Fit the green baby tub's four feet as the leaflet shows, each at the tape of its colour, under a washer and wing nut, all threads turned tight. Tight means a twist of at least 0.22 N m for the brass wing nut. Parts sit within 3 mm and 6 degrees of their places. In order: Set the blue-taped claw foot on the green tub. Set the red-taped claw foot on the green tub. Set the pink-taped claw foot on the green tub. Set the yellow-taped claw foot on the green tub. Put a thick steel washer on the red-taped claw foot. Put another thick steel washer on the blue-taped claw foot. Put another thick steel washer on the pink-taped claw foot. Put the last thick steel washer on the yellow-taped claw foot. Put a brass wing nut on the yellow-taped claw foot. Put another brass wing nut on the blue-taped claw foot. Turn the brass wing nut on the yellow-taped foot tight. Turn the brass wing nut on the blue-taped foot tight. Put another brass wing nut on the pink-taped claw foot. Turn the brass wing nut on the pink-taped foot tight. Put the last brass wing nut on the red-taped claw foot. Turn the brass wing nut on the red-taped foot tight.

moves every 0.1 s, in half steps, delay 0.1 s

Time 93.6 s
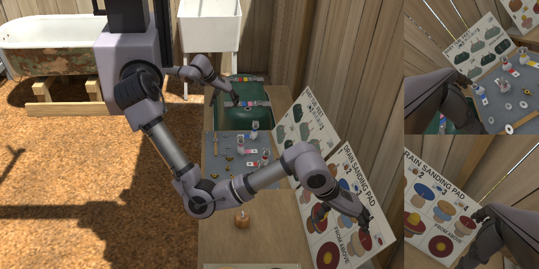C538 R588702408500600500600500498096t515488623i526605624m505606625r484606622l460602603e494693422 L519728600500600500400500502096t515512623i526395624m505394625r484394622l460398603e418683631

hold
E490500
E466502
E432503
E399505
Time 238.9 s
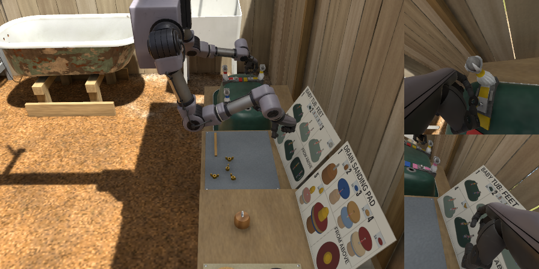C538 R578739554500600500577500564020t515522608i523571609m505544574r489540566l473538559e485713552 L568768750491600496428491431009t516472608i522439610m505456565r488458557l472461552e481700704

hold
hold
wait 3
L498508498
L498516498
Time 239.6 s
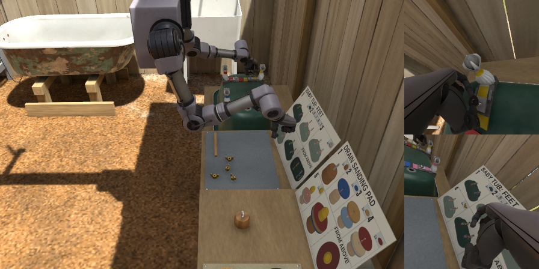C538 R578739554500600500577500564020t515522608i523571609m505544574r489540566l473538559e485713552 L568769750492600496428491431009t516472608i522439610m505456565r488458557l472461552e481700703

L500518498
L500514498
hold
hold
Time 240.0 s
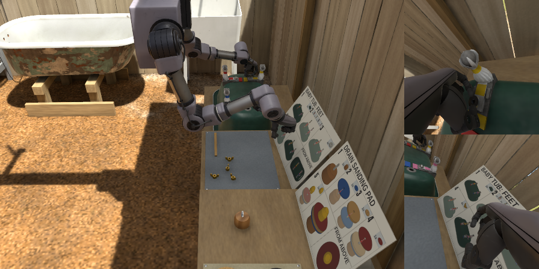C538 R578739554500600500577500564020t515522608i523571609m505544574r489540566l473538559e485713552 L568772749492600496428491431009t516472608i522439610m505456565r488458557l472461552e482701702

hold
hold
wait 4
L500506500
L500512500
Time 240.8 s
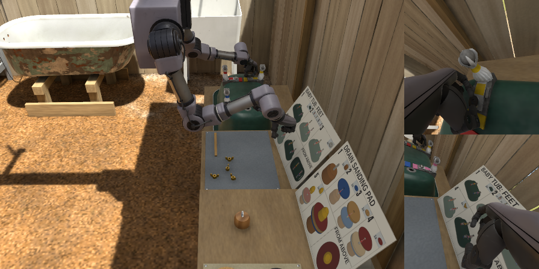C538 R578739554500600500577500564020t515522608i523571609m505544574r489540566l473538559e485713552 L568773749492600496428491431009t516472608i522439610m505456565r488458557l472461552e482701701

L500514498
L502510498
L500506500
hold
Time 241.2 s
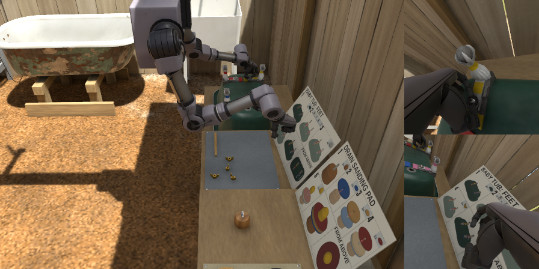C538 R578739554500600500577500564020t515522608i523571609m505544574r489540566l473538559e485713552 L568775749492600496428491431009t515472608i522440609m505456565r488458557l472461552e483702700

hold
Lt501497500i500503499
Lt500500501i500501500
Lt500501500i500499500
hold
Lt500502500i500498500
Lt500502500i500498500
Lt500505500i501493500
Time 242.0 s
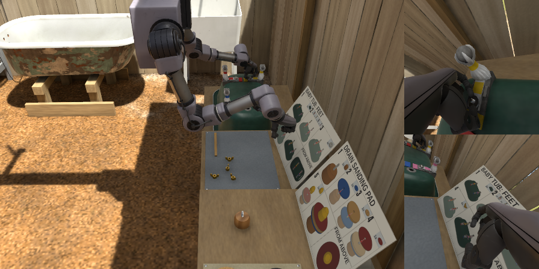C538 R578739554500600500577500564020t515522608i523571609m505544574r489540566l473538559e485713552 L568775749492600496428491431011t515473608i522439609m505456565r488458557l472461552e483702700

Lt500506500i501488500m500501505r500501504l500501503
Lt500504500i501488501m500500506r500501505l500501505
Lt500501500i501490501m500500506r500501506l500501505
R494500494 L500492500m500500505r500501505l500501504
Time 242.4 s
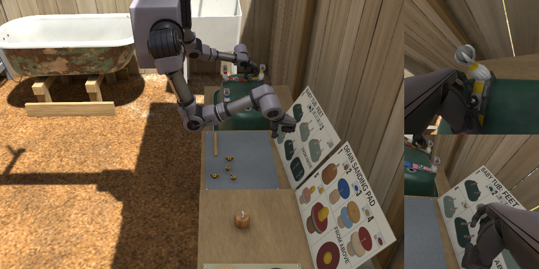C538 R578739554500600500577500564020t515522608i523571609m505544574r489540566l473538559e485713552 L568775749492600496428491431021t515479608i523429609m505456569r489459561l473462556e483702700

R482500484500502500500 L500476500
R466500470500504500500 L500450500i500501501m500500503
R452500459500506500500 L500426502i500504500r500500501l500500501
R439500447500506500500 L500410500i500505500
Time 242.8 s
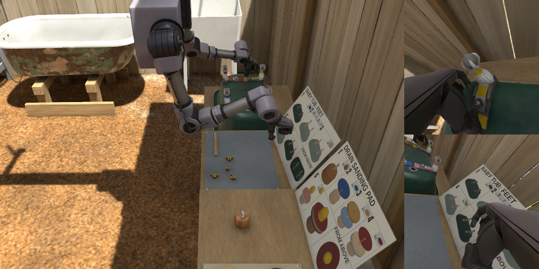C538 R573739550500600500578500563020t515522608i523571609m505544574r489540566l473538559e482714548 L568768749492600496428492431023t515478608i523425610m505456574r489460565l473463559e480701703

R429502439500508500500 L500396500
R423502433500508500500 L496398484498508500500
R425502435500508500500 L488416460498520500500
R423500431500508502500 L479438430498534500500
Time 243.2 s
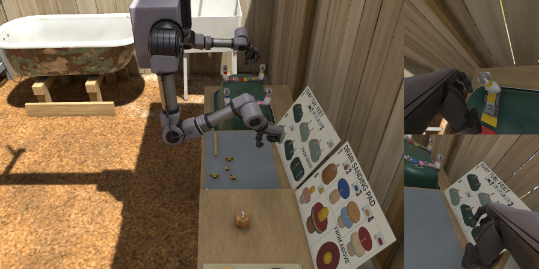C538 R558739537501600500581500558020t515522608i523571609m505544574r489540566l473538559e466715532 L567748747492600497426492433020t515478608i523429610m505456574r489460566l473462559e473694713

R425500433500508502500 L471470408498546500500
R429500437502508500500 L469490396496554498500
R437500445502506500500 L469498394496554498500
R450500459500504500500 L471498396496554498500
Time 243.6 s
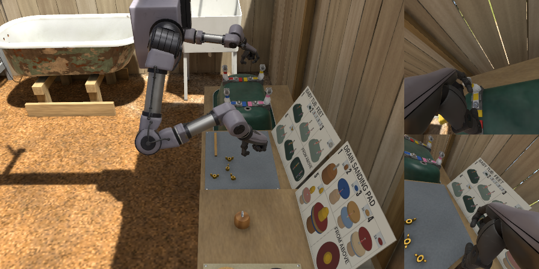C538 R543739524500600500585500553020t515522608i523571609m505544574r489540566l473538559e446703503 L561742729492600498408492461020t515478608i523429610m505456574r489460566l473462559e461687720

R466500468500504500500 L471496392496556496500
R480502482 L469498394496556496500
L469498396496554498500
L471498396498554498500
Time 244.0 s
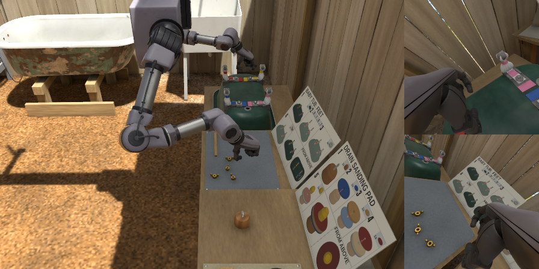C538 R536739518500600500586500551020t515522608i523571609m505544574r489540566l473538559e438687485 L555741707494600500400494499020t515478608i523429610m505456574r489460566l473462559e453686720

R500500500 L469496394498554498500
L469498394496554498500
L469498396496554498500
L471498396496554498500
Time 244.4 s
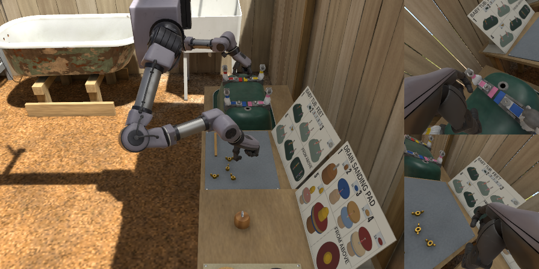C538 R536739518500600500586500551020t515522608i523571609m505544574r489540566l473538559e438686485 L548740685496600501407496537020t515478608i523429610m505456574r489460566l473462559e449693712

L471496394496554498500
L471496392496556496500
L469496394498556496500
L471498398498552498500
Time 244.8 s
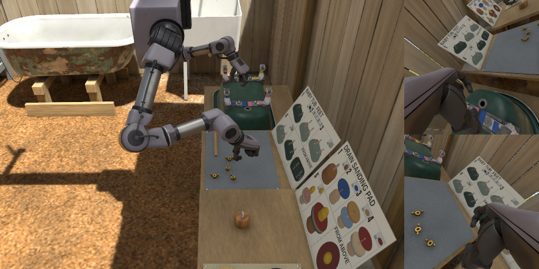C538 R536739518500600500586500551020t515522608i523571609m505544574r489540566l473538559e437686485 L541740664499600501428498569020t515478608i523429610m505456574r489460566l473462559e447705693

L475498404498548500500
L481498422498540500500
L485498446498528500500
L492500468498518500500
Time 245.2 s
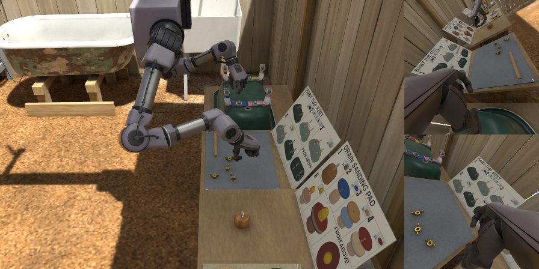C538 R536739518500600500586500551020t515522608i523571609m505544574r489540566l473538559e437686485 L536739646500600500453500588020t515478608i523429610m505456574r489460566l473462559e451714666

L496500486
hold
hold
hold
Lt500500501i500499502
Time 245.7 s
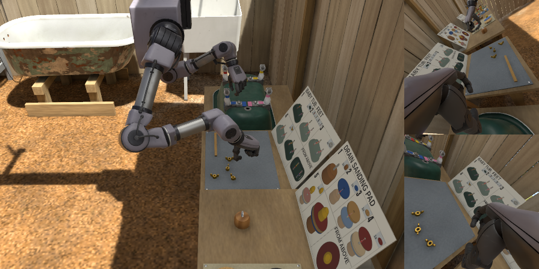C538 R536739518500600500586500552020t515522608i523571609m505544574r489540566l473538559e438686485 L535739644500600500457500591020t515478608i523429610m505456574r489460566l473462559e452715659

Lt500505508i501492510
Lt499517515i501479516
Lt500527514i502473513
Lt500528507i502478505
hold
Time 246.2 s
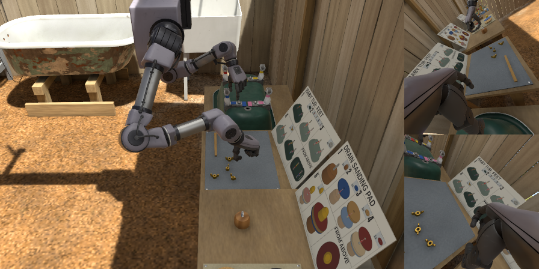C538 R536739518500600500586500552020t515522608i523571609m505544574r489540566l473538559e438686485 L535739643500600500457500590053t515499624i525404626m505456574r489460566l473462559e452715659

Li500494499
Lt500503499
hold
Rt500500501i500501502
Rt500496507i500507509
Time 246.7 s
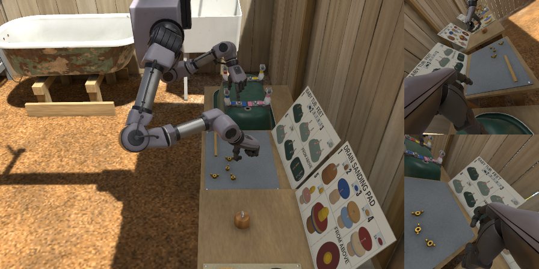C538 R536739518500600500586500552020t515522608i523571609m505544574r489540566l473538559e438686485 L535739643500600500457500590071t515512623i526395625m505456574r489460566l473462559e452715659

Rt500484515i502519516
Rt500472514i502525514
Rt500473508i502526506
Rt500481501
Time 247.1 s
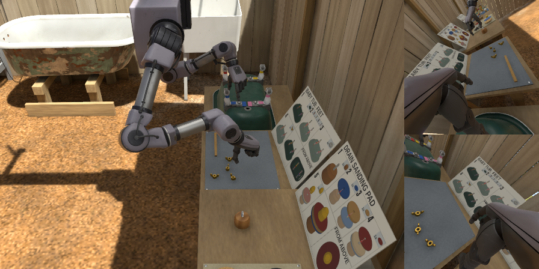C538 R536739518500600500586500552052t515501624i525594626m505544574r489540566l473538559e438686485 L535739643500600500457500590071t515512623i526395625m505456574r489460566l473462559e452715659

hold
Rt500497499
hold
B499498498
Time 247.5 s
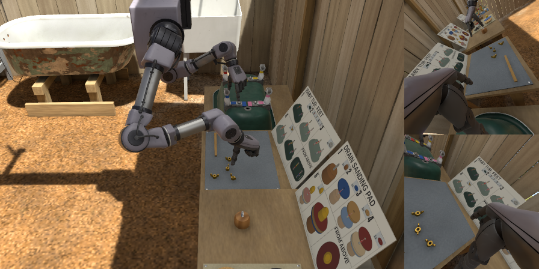C538 R536739518500600500586500552070t515489623i526604625m505544574r489540566l473538559e438686485 L535739643500600500457500590071t515512623i526395625m505456574r489460566l473462559e452715659

Rt500499500 B497491490
L500500498 B494481477
B491470462
B487461450
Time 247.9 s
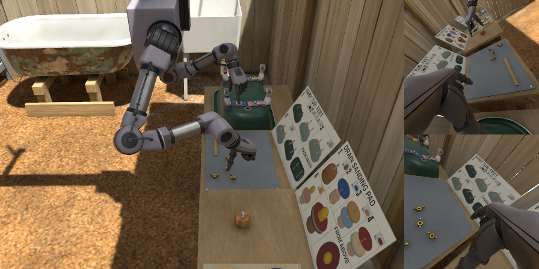C538 R531739510500600500588500548071t515487623i526605625m505544574r489540566l473538559e433686482 L535739635500600500461500592071t515512623i526395625m505456574r489460566l473462559e452715655

B484452439
B481445430
B479442425
B478441423
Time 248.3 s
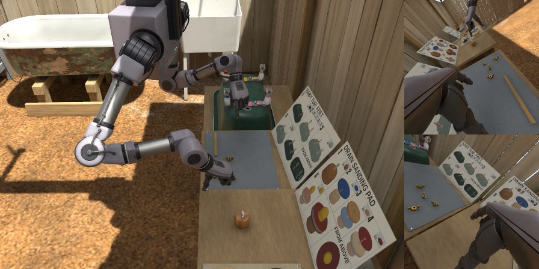C538 R505739477500600500595500531071t515488623i526605625m505544574r489540566l473538559e406686468 L532739599500600500479500598071t515512623i526395625m505456574r489460566l473462559e455715636

B478441423
B479442425
B482447432
B484453439
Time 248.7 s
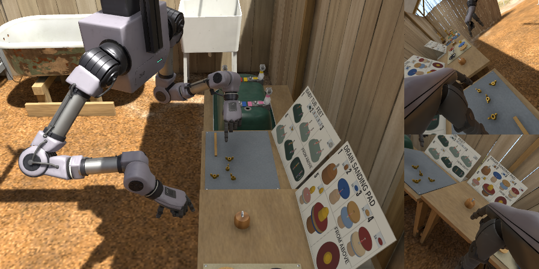C538 R466739445500600500600500509071t515488623i526605625m505544574r489540566l473538559e367686458 L520739558500600500501500600071t515512623i526395625m505456574r489460566l473462559e452715611

B487461450
B490470461
B494481475
L505498504
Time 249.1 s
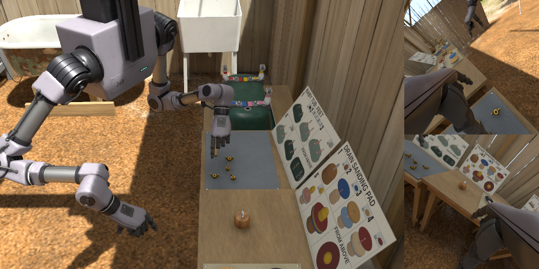C538 R439739430500600500600500496071t515488623i526605625m505544574r489540566l473538559e340686456 L507739534500600500514500599071t515512623i526395625m505456574r489460566l473462559e447715594

hold
hold
hold
hold
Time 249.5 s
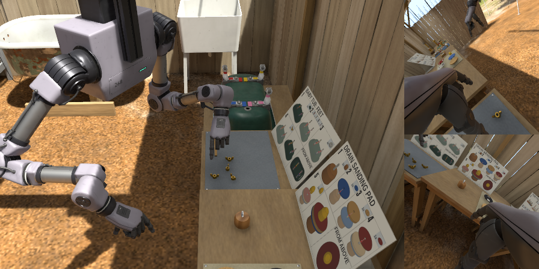C538 R438739430500600500600500495071t515488623i526605625m505544574r489540566l473538559e337686457 L508739534500600500515500599071t515512623i526395625m505456574r489460566l473462559e447715593

hold
hold
hold
L502518499t500492501i499506501
